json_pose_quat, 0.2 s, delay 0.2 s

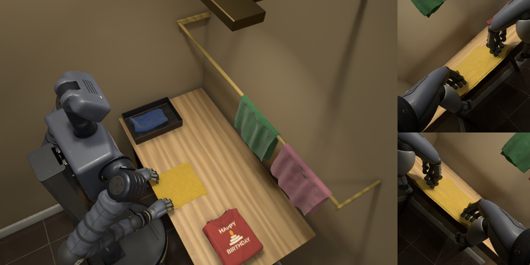R 220 -164 803, 41 4 -91, 91 10 41, 43, tips 15 18 124, 21 76 125, 4 76 125, -13 76 122, -28 78 110. L 243 -13 804, 37 -15 -92, -85 34 -40, 42, tips 15 -18 124, 21 -76 125, 4 -75 125, -12 -76 122, -28 -78 109. Base. Camera -32 -696 2248, 38 45 -81, 80 -60 4
{"right": {"position": [0.220, -0.164, 0.803], "rotation": [0.143, 0.654, 0.726, 0.154], "gripper": 0.043, "thumb": [0.015, 0.018, 0.124], "index": [0.021, 0.076, 0.125], "middle": [0.004, 0.076, 0.125], "ring": [-0.013, 0.076, 0.122], "little": [-0.028, 0.078, 0.110]}, "left": {"position": [0.243, -0.013, 0.804], "rotation": [0.114, -0.549, 0.811, -0.168], "gripper": 0.042, "thumb": [0.015, -0.018, 0.124], "index": [0.021, -0.076, 0.125], "middle": [0.004, -0.075, 0.125], "ring": [-0.012, -0.076, 0.122], "little": [-0.028, -0.078, 0.109]}, "base": [0.000, 0.000, 0.000]}

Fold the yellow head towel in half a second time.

{"right": {"position": [0.231, -0.166, 0.801], "rotation": [0.129, 0.657, 0.728, 0.144], "thumb": [0.015, 0.019, 0.124], "middle": [0.004, 0.076, 0.126], "little": [-0.028, 0.078, 0.109]}, "left": {"position": [0.255, -0.014, 0.803], "rotation": [0.101, -0.552, 0.814, -0.151], "thumb": [0.015, -0.019, 0.124], "middle": [0.004, -0.076, 0.126], "ring": [-0.012, -0.075, 0.122], "little": [-0.027, -0.078, 0.109]}}
